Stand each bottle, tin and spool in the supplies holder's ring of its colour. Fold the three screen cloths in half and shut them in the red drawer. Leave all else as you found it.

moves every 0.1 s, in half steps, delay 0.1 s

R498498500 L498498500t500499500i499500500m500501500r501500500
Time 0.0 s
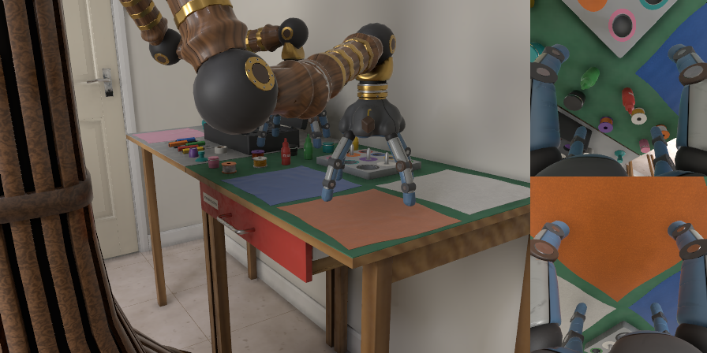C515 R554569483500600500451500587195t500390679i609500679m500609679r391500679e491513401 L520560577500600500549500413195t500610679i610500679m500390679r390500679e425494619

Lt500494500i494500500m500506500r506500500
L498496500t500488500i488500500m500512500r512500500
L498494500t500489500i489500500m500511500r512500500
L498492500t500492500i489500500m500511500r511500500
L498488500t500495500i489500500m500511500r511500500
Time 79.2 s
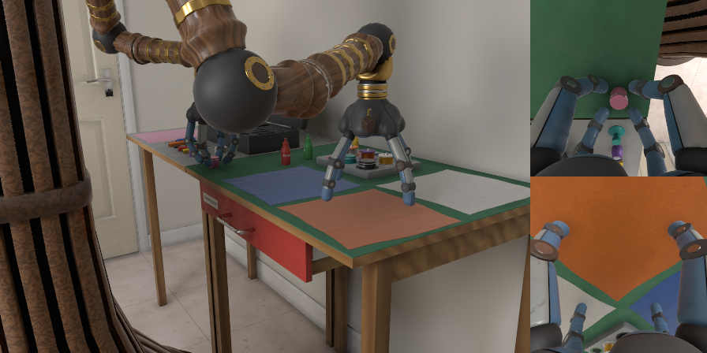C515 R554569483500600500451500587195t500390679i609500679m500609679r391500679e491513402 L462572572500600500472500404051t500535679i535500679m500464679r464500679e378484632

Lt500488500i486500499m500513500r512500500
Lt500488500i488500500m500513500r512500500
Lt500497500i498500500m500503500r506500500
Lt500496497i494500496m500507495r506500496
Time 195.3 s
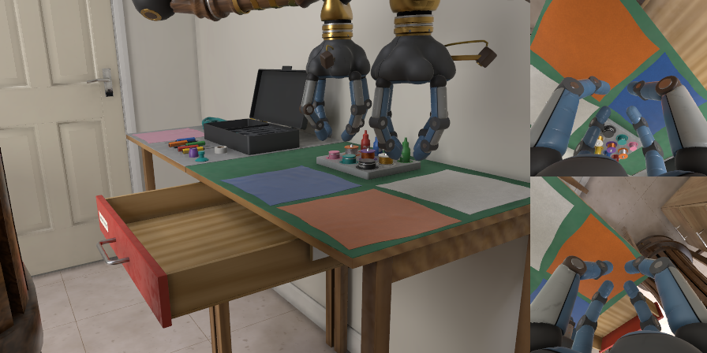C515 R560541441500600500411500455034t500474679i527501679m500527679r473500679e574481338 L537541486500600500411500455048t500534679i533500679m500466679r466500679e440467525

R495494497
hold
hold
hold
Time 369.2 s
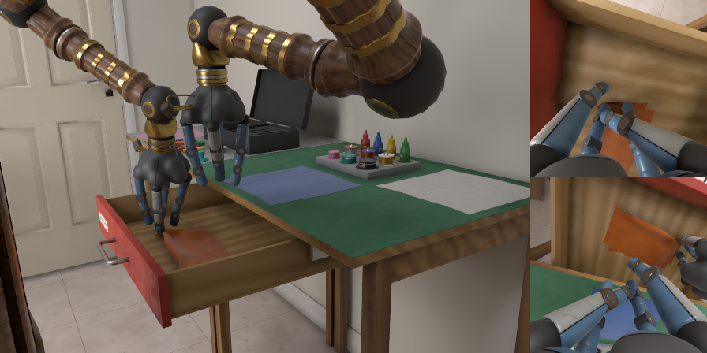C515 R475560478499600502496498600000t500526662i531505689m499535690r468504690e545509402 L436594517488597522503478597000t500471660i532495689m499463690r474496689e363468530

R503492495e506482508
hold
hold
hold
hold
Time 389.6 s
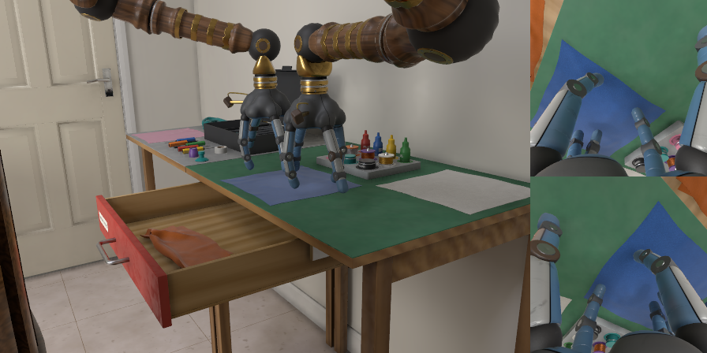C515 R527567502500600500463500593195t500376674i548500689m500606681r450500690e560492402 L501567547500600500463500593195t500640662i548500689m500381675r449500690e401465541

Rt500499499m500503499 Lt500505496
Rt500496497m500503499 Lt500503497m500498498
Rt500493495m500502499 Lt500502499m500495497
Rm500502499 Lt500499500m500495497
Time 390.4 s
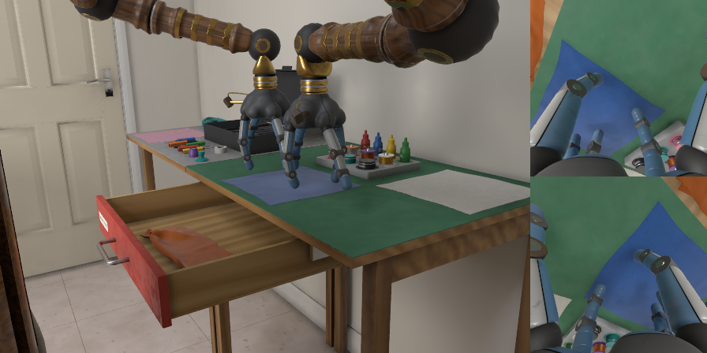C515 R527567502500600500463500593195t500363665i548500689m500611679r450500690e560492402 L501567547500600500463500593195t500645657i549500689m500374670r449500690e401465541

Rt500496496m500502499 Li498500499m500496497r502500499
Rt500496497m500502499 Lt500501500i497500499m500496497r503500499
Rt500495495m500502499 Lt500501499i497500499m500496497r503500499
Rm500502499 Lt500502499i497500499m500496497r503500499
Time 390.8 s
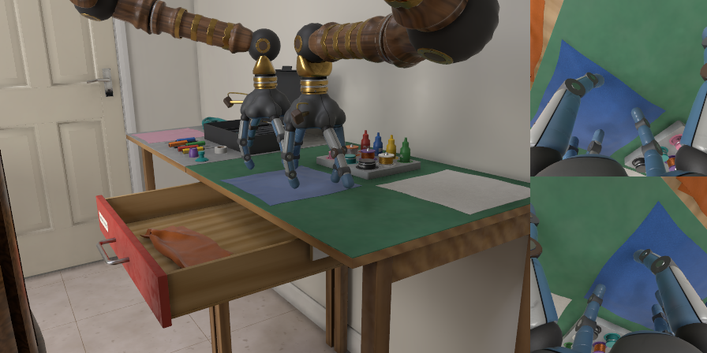C515 R527567502500600500463500593195t500355659i548500689m500614678r450500690e560492402 L501567547500600500463500593195t500643659i547500688m500368666r451500688e401465541

Rt500499499m500502499 Lt500501499i497500499m500496497r503500499
Rt500502501m500502499 Lt500499500i497500499m500496497r503500499
Rt500503502m500502499 Lt500501499i497500499m500496497r503500499
Rt500501501m500502499 Lt500500499i497500499r503500499
Rt500501501m500502499 Lt500499501r503500499
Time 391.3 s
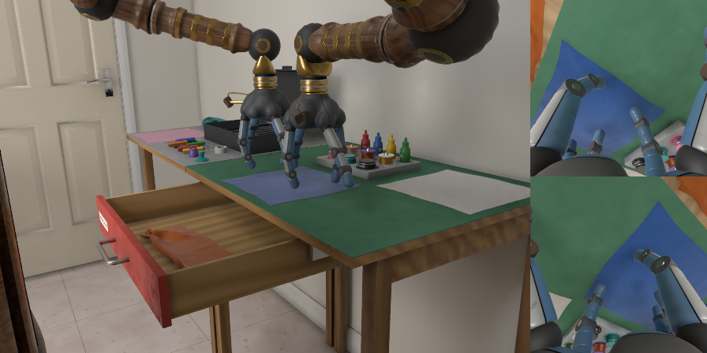C515 R527567502500600500463500593195t500355658i548500689m500616677r450500690e560492402 L501567547500600500463500593195t500644658i543500686m500363662r455500687e401465541

Rt500500499m500502499 Li498500499r503500499
Rt500498498m500502499 Lt500497502i498500499r503500499
Rt500499499m500502499 Lt500499500i498500499
Rt500503502m500502499 Lt500502499i498500499r502500499
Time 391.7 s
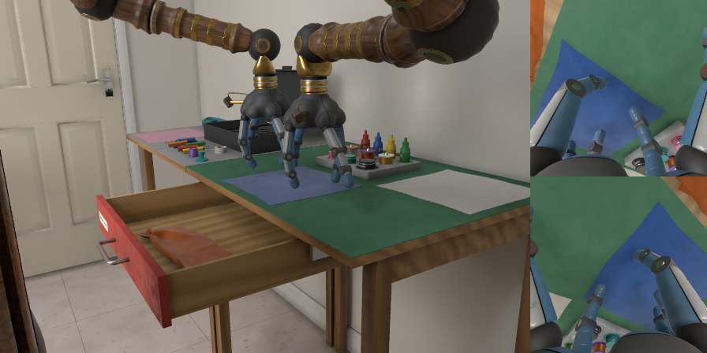C515 R527567502500600500463500593195t500356658i548500689m500618676r450500690e560492402 L501567547500600500463500593195t500643659i540500685m500361661r458500686e401465541

Rt500502501m500502499 Lt500500499i498500499r502500499
Rt500499500m500502498 Lt500499500i498500499r502500499
Rt500501500 Li498500499r502500499
Rt500501501m500502498 Lt500497501i498500499r502500499
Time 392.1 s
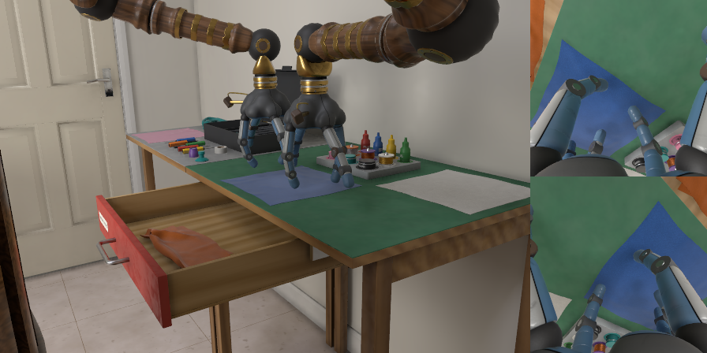C515 R527567502500600500463500593195t500356658i548500689m500620675r450500690e560492402 L501567547500600500463500593195t500642659i538500684m500361661r461500685e401465541

Rt500501500m500504498 Lr502500499
Rt500501500m500505497 Lt500498501i498500499r502500499
Rt500501500m500505497 Lr502500499
Rt500501501m500504498 Li498500499
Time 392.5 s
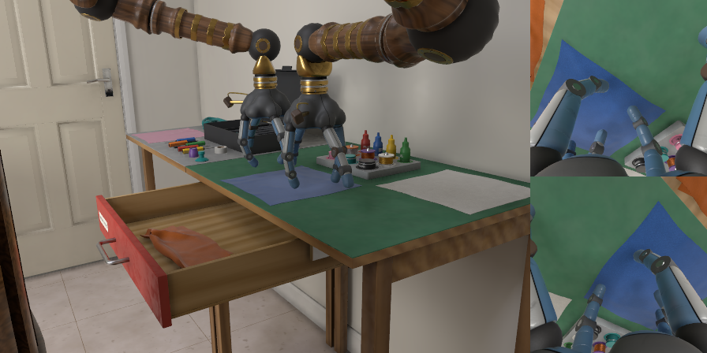C515 R527567502500600500463500593195t500358659i548500689m500624672r450500690e560492402 L501567547500600500463500593195t500639660i535500683m500361661r463500683e401465541

Rt500502501m500504497 Lr502500499
Rt500501500m500504497
Rt500499499 Li499500499
Rt500501500m500505497 Lr502500499
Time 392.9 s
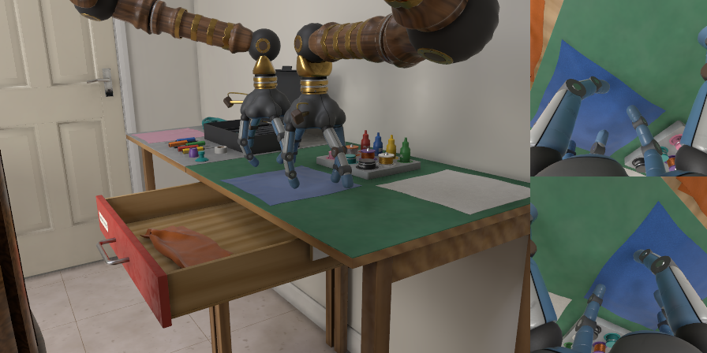C515 R527567502500600500463500593195t500359660i548500689m500629668r450500690e560492402 L501567547500600500463500593195t500639660i534500682m500361661r465500682e401465541

Rm500505497 Li499500499
Rt500502501m500504497 Li498500499
Rm500503498 Li498500499r501500499
Rm500503498 Li498500499r501500499
Rm500503497 Lr501500499
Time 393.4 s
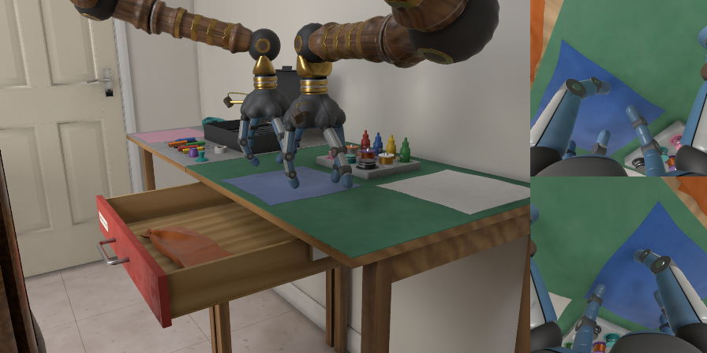C515 R527567502500600500463500593195t500361660i548500689m500635664r450500690e560492402 L501567547500600500463500593195t500639660i532500680m500361661r467500681e401465541

Li499500499r501500499
Rm500503498 Li499500499r502500499
Li499500499
Lr502500499
Lr501500499
Rm500500499
hold
L499498496
Rm500501500
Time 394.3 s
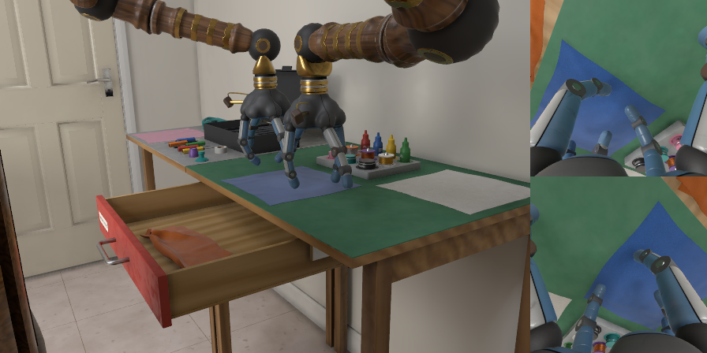C515 R527567502500600500463500593195t500361660i548500689m500639661r450500690e560492402 L501567547500600500463500593195t500639660i530500679m500361661r470500679e401465541

L499500498
R499500498 L499502498
R499502498 L500504497
R500502497 L500504497
Rm500500499 L500502497
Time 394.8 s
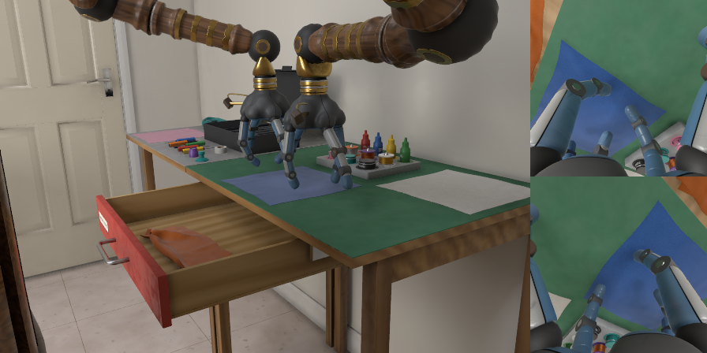C515 R527568502500600500463500593195t500361660i548500689m500640661r450500690e560492402 L501568547500600500463500593195t500639660i530500679m500361661r470500679e401465541

R499500496 L499502496
R499502496m500499500 L497502497
Rm500501500 L499502498
R500500497m500501499 L500502497
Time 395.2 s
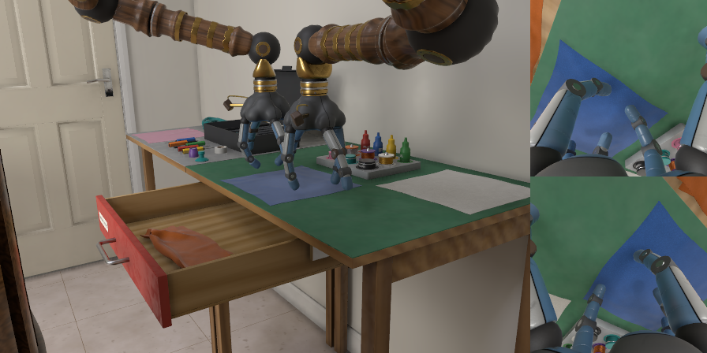C515 R527568502500600500463500593195t500361660i548500689m500638662r450500690e560493402 L501569546500600500463500593195t500639660i530500679m500361661r470500679e401466541

R499502498e498494507 L500504497
L500504497
R500500497 L499502496
R500500497 L497502497
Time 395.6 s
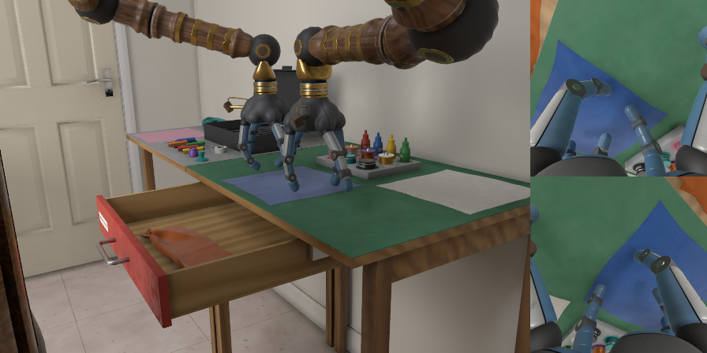C515 R527569502500600500463500593195t500361660i548500689m500638662r450500690e560492402 L501570547500600500463500593195t500639660i530500679m500361661r470500679e401467541

L499502498
R500500497 L500502497
L500502497
R500500497
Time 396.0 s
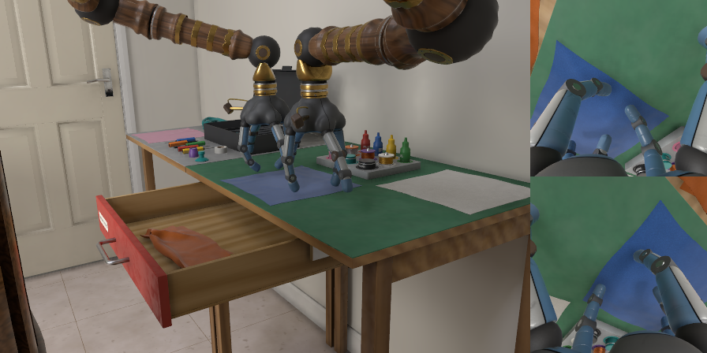C515 R527570502500600500463500593195t500361660i548500689m500637662r450500690e560492402 L500571547500600500463500593195t500639660i530500679m500361661r470500679e401467540

hold
L499498496
R497498497
hold
hold
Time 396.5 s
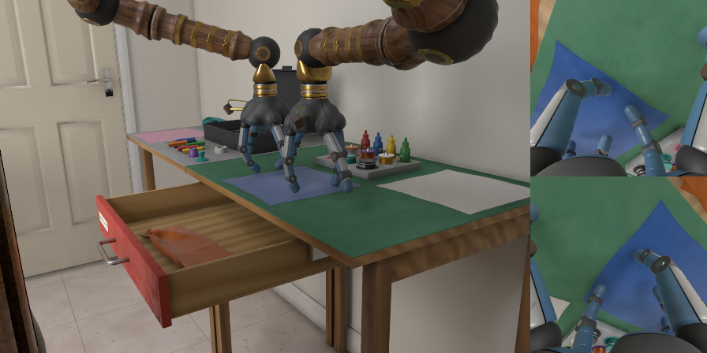C515 R527570502500600500463500593195t500361660i548500689m500637662r450500690e560492402 L500572546500600500463500593195t500639660i530500679m500361661r470500679e401467540

R500498497
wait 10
R500500497 L500500497
R500502497
R499502496 L499500498
R497502497 L499500498
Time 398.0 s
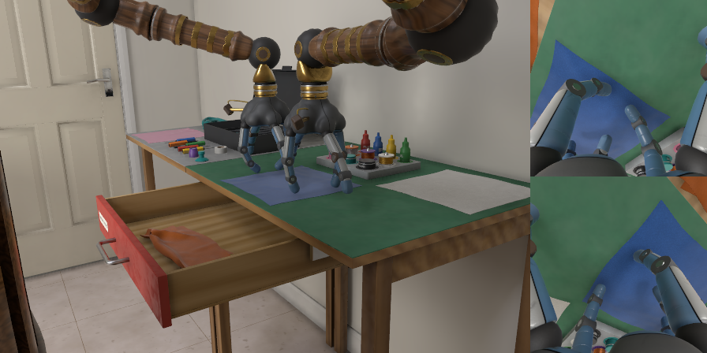C515 R527570502500600500463500593195t500361660i548500689m500637662r450500690e560492402 L500572546500600500463500593195t500639660i530500679m500361661r470500679e402468540

R499502498
R500502497 L500500497
R500502497
R499502496 L500500497
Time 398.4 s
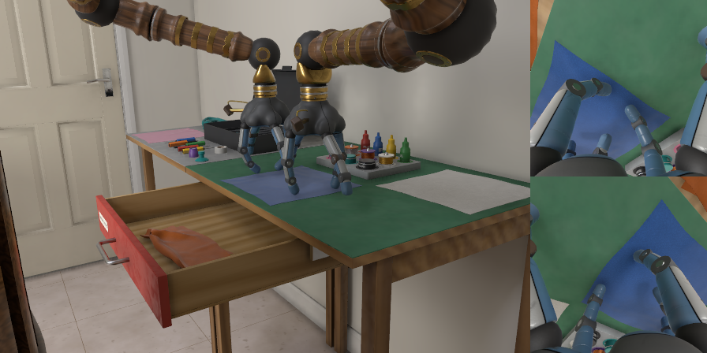C515 R527571502500600500463500593195t500361660i548500689m500637662r450500690e559493402 L500573547500600500463500593195t500639660i530500679m500361661r470500679e402468540

R499502496 L499500498
R500502497 L499502498
hold
hold
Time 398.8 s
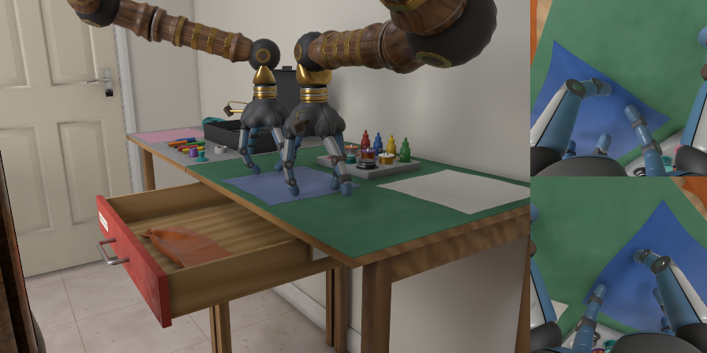C515 R527572501500600500463500593195t500361660i548500689m500637662r450500690e559493402 L500573547500600500463500593195t500639660i530500679m500361661r470500679e402468540

R499502496
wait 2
R499498498
R499496498
R500494497
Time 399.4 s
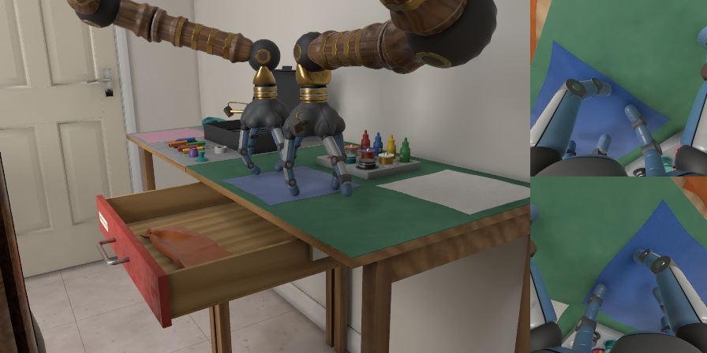C515 R527572501500600500463500593195t500361660i548500689m500637662r450500690e559493402 L500573547500600500463500593195t500639660i530500679m500361661r470500679e402469540

R500492497
R499492496
hold
hold
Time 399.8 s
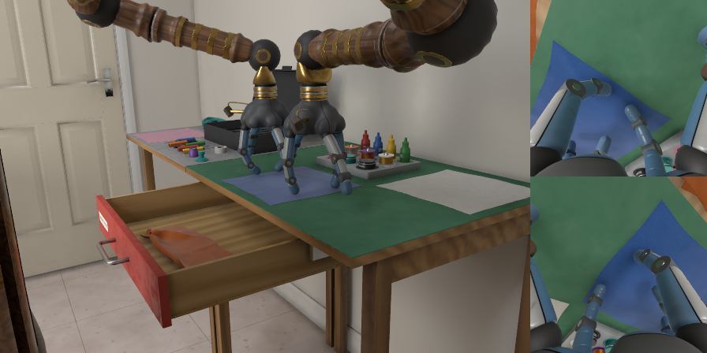C515 R527571502500600500463500593195t500361660i548500689m500637662r450500690e559493402 L500573547500600500463500593195t500639660i530500679m500361661r470500679e402468540

Ri502500500r498500500
Ri496500499r504500499
hold
Ri495500499r505500499
Ri496500499r504500499
Rr504500499
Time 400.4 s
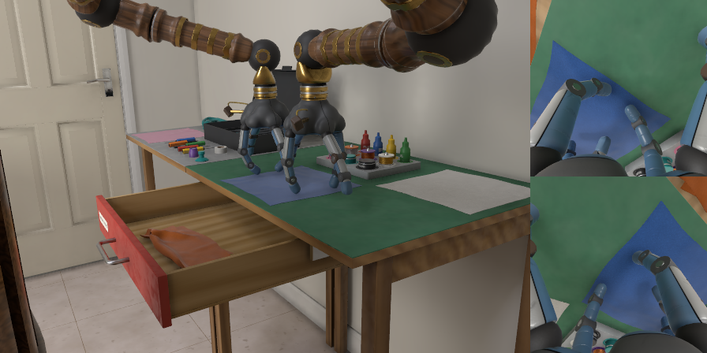C515 R527571501500600500463500593195t500361660i544500688m500637662r454500689e560493402 L500573547500600500463500593195t500639660i530500679m500361661r470500679e402468540

Ri497500499
Rr503500499
Ri498500499
Ri498500499r502500499
Ri498500499r502500499
Ri498500499r502500499
Ri498500499r502500499
Ri498500499r502500499
Ri498500499r502500499
R500500497i498500499r502500499
Ri498500499r502500499
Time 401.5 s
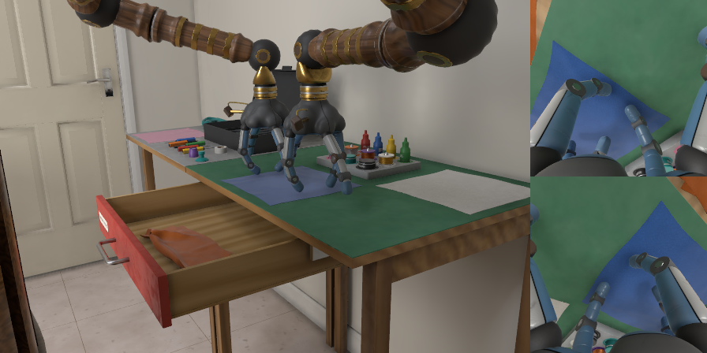C515 R527571501500600500463500593195t500361660i537500685m500637662r462500685e560493402 L500573547500600500463500593195t500639660i530500679m500361661r470500679e402468540

R500500497i498500499r502500499
R500500497i498500499r502500499
R499502496i498500499r502500499
R497502497i498500499r502500499
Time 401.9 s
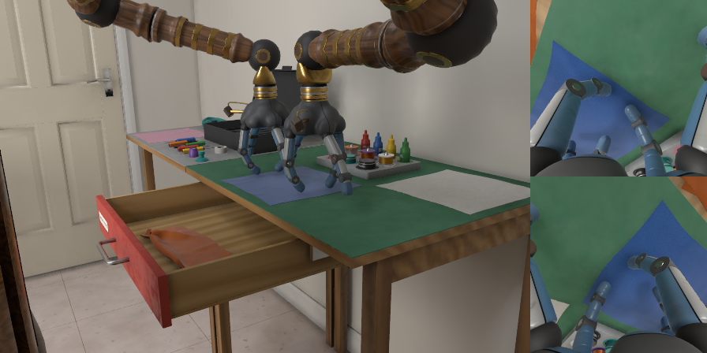C515 R527571501500600500463500593195t500361660i535500684m500637662r465500684e559493402 L500573547500600500463500593195t500639660i530500679m500361661r470500679e402468540

Ri498500499r502500499
R500500497i498500499r502500499
R500502497r502500499
R500502497i498500499r502500499
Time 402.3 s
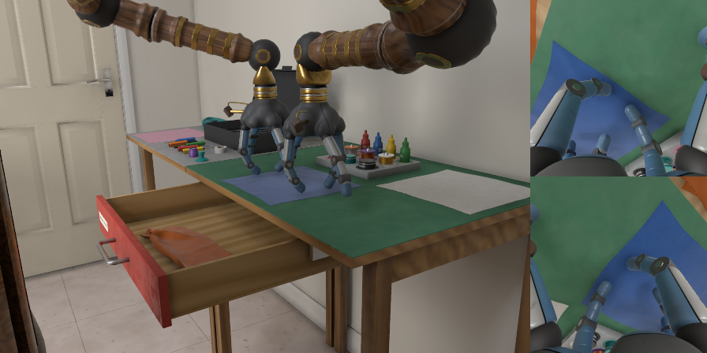C515 R527572501500600500463500593195t500361660i532500682m500637662r467500683e559493402 L500573547500600500463500593195t500639660i530500679m500361661r470500679e402468540

Rr502500499
R500500497r502500499
R500502497i498500499
Rr502500499
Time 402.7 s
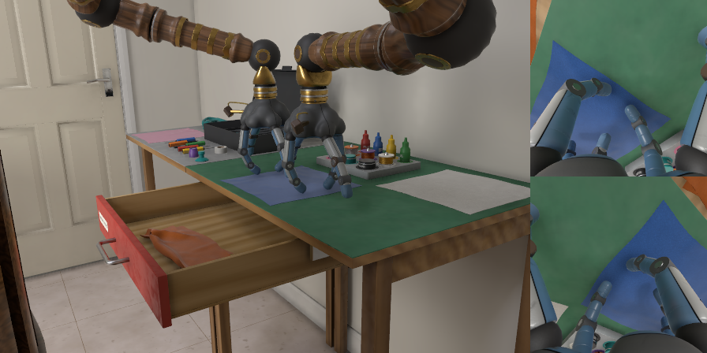C515 R527573501500600500463500593195t500361660i531500682m500637662r469500682e559494402 L500573547500600500463500593195t500639660i530500679m500361661r470500679e402468540

R499500498
R499500498i499500499
R499500496r501500499
Ri499500499
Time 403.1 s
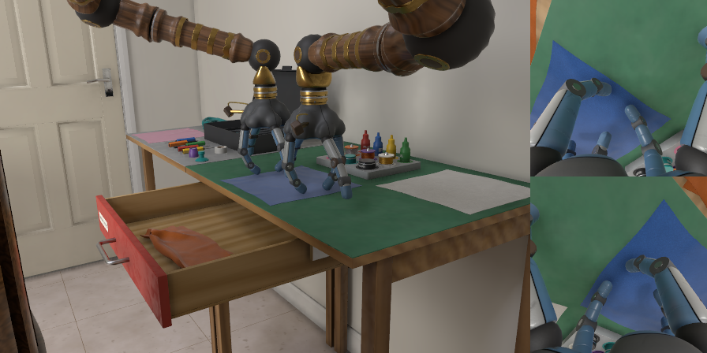C515 R527573501500600500463500593195t500361660i529500681m500637662r470500681e559494402 L500573547500600500463500593195t500639660i530500679m500361661r470500679e402468540

Ri499500499r501500499
Ri499500499r501500499
Rr501500499
Rr501500499
hold
R500502497 L500500497
R500504497 L500502497
R499506498 L500504497
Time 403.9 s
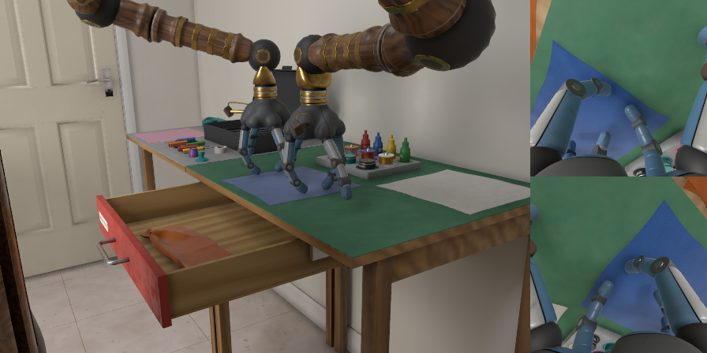C515 R527573501500600500463500593195t500361660i528500679m500637662r473500679e559494402 L500573547500600500463500593195t500639660i530500679m500361661r470500679e402469540

R499504498 L499504498
R500502497 L499502498
R500504497
L500502497
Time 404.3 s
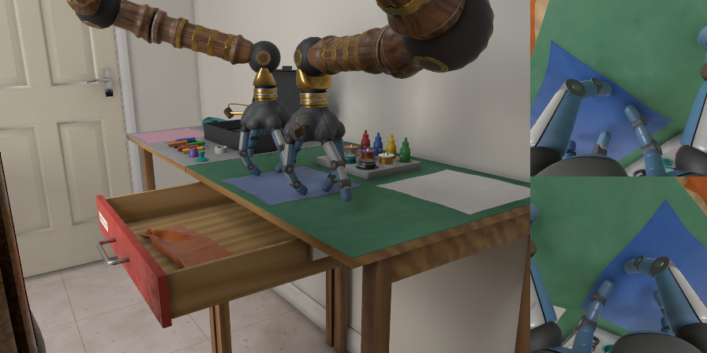C515 R527574501500600500463500593195t500361660i527500679m500637662r473500679e558495402 L500574547500600500463500593195t500639660i530500679m500361661r470500679e402469540

hold
hold
L499504498
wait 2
Li495500500r503500500
Lr505500500
L500506497
